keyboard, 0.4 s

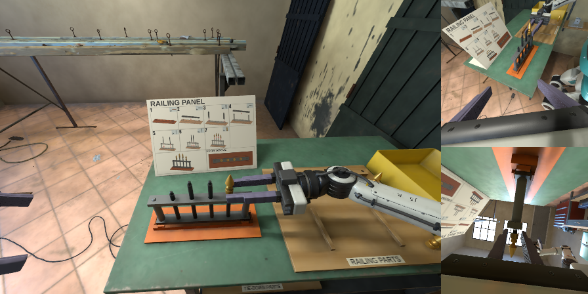R 28 367 275, -98 18 4, -4 0 -100, 36. L -353 296 144, 56 71 43, 61 0 -79, 128. Base. Camera 527, 0 63 78, 100 0 0

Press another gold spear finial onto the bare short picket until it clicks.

R> d14 r24
